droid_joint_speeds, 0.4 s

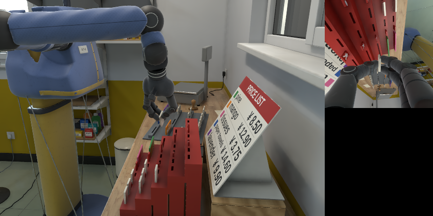R joints 102 69 -98 95 -83 28 -56, 712 -495 259, -4 42 -91, -99 9 8, 0, tips 0 -10 175, 15 11 178, -15 13 177. Torso joints 833. Base. Camera 950 -1421 586, -23 92 -30, 97 24 -1

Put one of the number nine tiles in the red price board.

[0.45, -0.15, -0.71, -0.20, -0.01, -0.19, -0.65, 1.00, 0.000, 0.000, 0.000, 0.000, 0.000, 0.000, 0.000, 0.000, 0.000, 0.003, 0.000, 0.000, 0.000]
